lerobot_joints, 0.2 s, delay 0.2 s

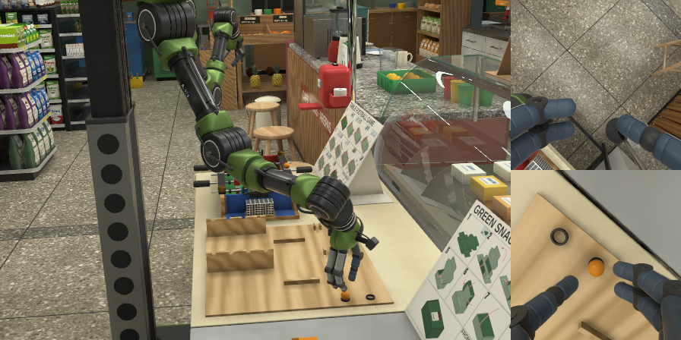R joints 53 31 58 40 -94 84, 477 -621 860, 0 0 -100, -71 -71 0, 35, tips 0 -26 146, 12 25 147, -12 25 147. L joints 65 27 121 2 -103 150, 266 704 1169, -22 26 -94, 76 65 0, 36, tips 0 27 129, 12 -26 130, -12 -26 131. Torso joints 688. Base. Camera 190 -1918 1559, 6 95 -31, 100 -8 -4
{"right_j1.pos": 52.6, "right_j2.pos": 31.1, "right_j3.pos": 57.9, "right_j4.pos": 39.9, "right_j5.pos": -94.0, "right_j6.pos": 83.6, "right_grip.pos": 27, "right_thumb_x.pos": 0.0, "right_thumb_y.pos": -26.3, "right_thumb_z.pos": 145.9, "right_index_x.pos": 11.5, "right_index_y.pos": 25.4, "right_index_z.pos": 146.9, "right_middle_x.pos": -11.5, "right_middle_y.pos": 25.5, "right_middle_z.pos": 146.8, "left_j1.pos": 64.9, "left_j2.pos": 26.7, "left_j3.pos": 120.6, "left_j4.pos": 1.8, "left_j5.pos": -103.2, "left_j6.pos": 149.6, "left_grip.pos": 29, "left_thumb_x.pos": 0.0, "left_thumb_y.pos": 27.4, "left_thumb_z.pos": 129.2, "left_index_x.pos": 11.5, "left_index_y.pos": -25.8, "left_index_z.pos": 130.4, "left_middle_x.pos": -11.5, "left_middle_y.pos": -25.8, "left_middle_z.pos": 130.7, "t1.pos": 687.5, "forward.pos": 0.0, "left.pos": 0.0, "turn_left.pos": 0.0}

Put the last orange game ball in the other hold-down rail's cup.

{"right_j1.pos": 52.3, "right_j2.pos": 32.1, "right_j3.pos": 50.5, "right_j4.pos": 39.8, "right_j5.pos": -89.0, "right_j6.pos": 79.7, "right_grip.pos": 16, "right_thumb_x.pos": 0.0, "right_thumb_y.pos": -18.0, "right_thumb_z.pos": 145.9, "right_index_x.pos": 11.5, "right_index_y.pos": 17.3, "right_index_z.pos": 146.9, "right_middle_x.pos": -11.5, "right_middle_y.pos": 18.5, "right_middle_z.pos": 146.8, "left_j1.pos": 64.9, "left_j2.pos": 26.7, "left_j3.pos": 120.6, "left_j4.pos": 1.8, "left_j5.pos": -103.2, "left_j6.pos": 149.6, "left_grip.pos": 28, "left_thumb_x.pos": 0.0, "left_thumb_y.pos": 27.5, "left_thumb_z.pos": 129.1, "left_index_x.pos": 11.5, "left_index_y.pos": -25.9, "left_index_z.pos": 130.3, "left_middle_x.pos": -11.5, "left_middle_y.pos": -25.8, "left_middle_z.pos": 130.0, "t1.pos": 687.5, "forward.pos": -0.2, "left.pos": 0.0, "turn_left.pos": 0.0}
